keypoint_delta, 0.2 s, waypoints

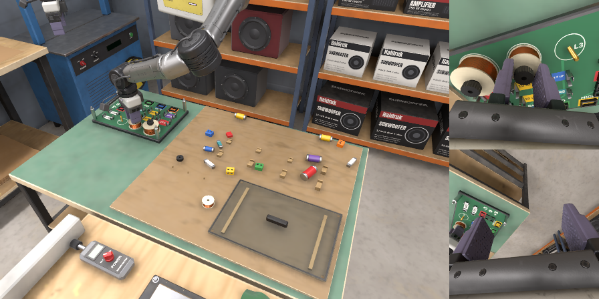R -656 447 1255, 0 100 0, -32 1 95, 94. L -349 687 978, 0 100 0, -61 0 79, 29. Base. Camera 744, 0 66 75, 100 0 0

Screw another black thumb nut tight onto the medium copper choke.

R500500500 L501500500479499461517500540 B500500500
